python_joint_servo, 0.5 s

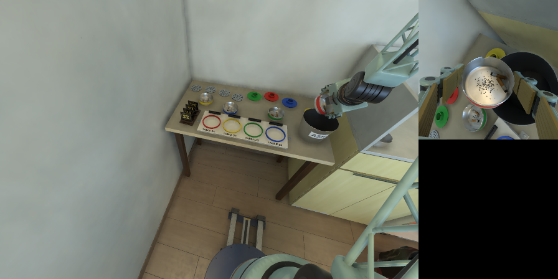R joints 13 33 127 -3 -25 58, 843 -175 220, 70 -13 -71, -68 -42 -59, 99. Torso joints 155. Base. Camera 53 229 758, 60 16 -79, 26 -97 0
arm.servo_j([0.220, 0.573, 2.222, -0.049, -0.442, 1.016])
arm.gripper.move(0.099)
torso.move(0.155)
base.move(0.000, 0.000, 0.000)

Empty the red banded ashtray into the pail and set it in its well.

arm.servo_j([0.242, 0.569, 2.222, 0.014, -0.436, 1.036])
arm.gripper.move(0.088)
